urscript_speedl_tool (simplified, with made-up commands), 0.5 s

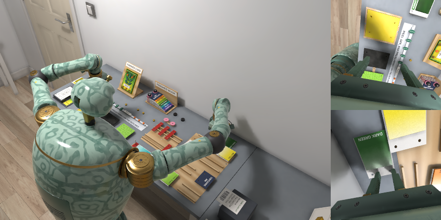R 276 1077 992, 0 100 -1, -67 0 -74, 30. L -361 936 1171, 0 100 1, 66 0 75, 88. Base. Camera 1096, 0 67 74, 100 0 0

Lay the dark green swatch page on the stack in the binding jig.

right: speedl(in_tool([0.002, -0.026, -0.033, 0.00, 0.00, 0.00]), a=5)
right: rq_move(42)
left: speedl(in_tool([0.000, 0.000, 0.000, 0.00, 0.00, 0.00]), a=5)
left: rq_move(52)
set_base([0.000, 0.000, 0.000])
